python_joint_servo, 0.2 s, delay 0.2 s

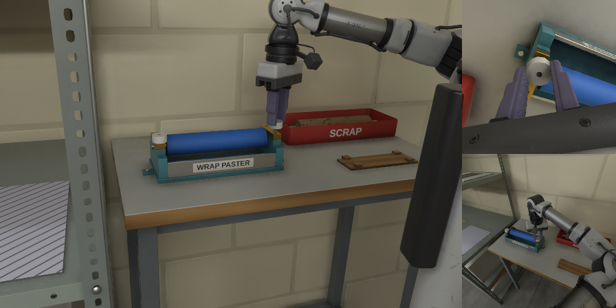R joints 21 101 -75 105 -75 100 -145, 634 257 109, 0 2 -100, -78 63 1, 26. Torso joints 554. Camera -228 385 350, 94 -4 -35, -3 -100 3
arm.servo_j([0.370, 1.766, -1.309, 1.831, -1.308, 1.752, -2.523])
arm.gripper.move(0.026)
torso.move(0.554)

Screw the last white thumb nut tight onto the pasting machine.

arm.servo_j([0.381, 1.806, -1.350, 1.836, -1.279, 1.704, -2.016])
arm.gripper.move(0.000)
